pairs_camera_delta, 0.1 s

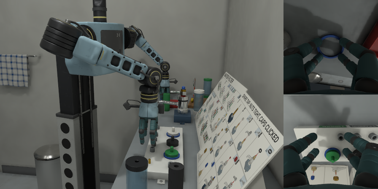R 25 152 888, 0 97 24, 15 -24 96, 50, tips 18 -33 131, 19 33 131, -19 33 131, -19 -33 131. L 158 22 1742, 0 97 24, 11 24 -96, 31, tips 19 23 131, 19 -24 131, -19 -24 131, -19 24 131. Base. Camera 464, 0 -97 -24

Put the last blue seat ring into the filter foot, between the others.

R: position x=+0 y=+0 z=+0 grip=+1 thumb thumb_x=+0 thumb_y=+0 thumb_z=+0 index index_x=+0 index_y=+1 index_z=+0 middle middle_x=+0 middle_y=+0 middle_z=+0 ring ring_x=+0 ring_y=+0 ring_z=+0 | L: position x=+0 y=-9 z=-3 rotation rx=+0.0 ry=+0.0 rz=+0.1 grip=-15 thumb thumb_x=+0 thumb_y=-12 thumb_z=-3 index index_x=+0 index_y=+17 index_z=-5 middle middle_x=+0 middle_y=+17 middle_z=-6 ring ring_x=+0 ring_y=-17 ring_z=-5
